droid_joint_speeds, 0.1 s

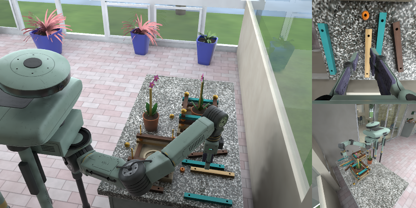R joints 35 109 -76 79 -73 107 -131, 771 67 84, -1 0 -100, 1 100 0, 29. Torso joints 610. Base. Camera 688 -748 967, -14 80 -59, 99 17 0

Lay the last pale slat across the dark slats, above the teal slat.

[-0.19, -0.05, -0.12, -0.28, -0.11, -0.05, -0.14, 0.76, 0.000, 0.000, 0.000, 0.00]
